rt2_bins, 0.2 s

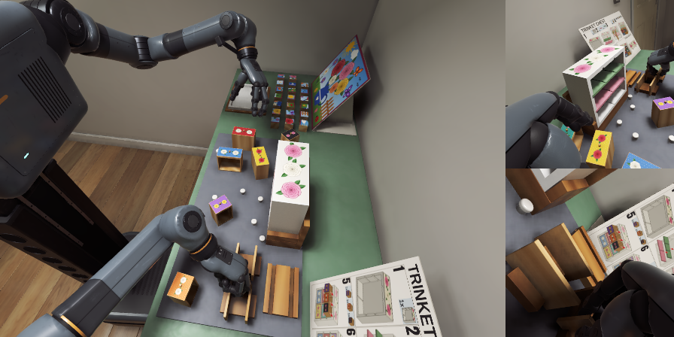R 496 -199 61, -4 -42 -91, 100 -10 0, 7, tips 17 35 124, 25 58 125, 6 60 125, -13 40 67. L 501 304 239, -27 -32 -91, -75 66 0, 96, tips 17 11 122, 28 -100 125, 6 -106 125, -13 -40 67. Base. Camera 547 -357 719, -1 64 -77, 100 4 2

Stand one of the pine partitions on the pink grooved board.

0 128 128 128 128 128 128 255 128 131 128 128 125 128 128 125 128 128 128 128 128 128 128 128 128 128 0 128 128 128 128 128 128 128 128 128 128 128 128 128 128 128
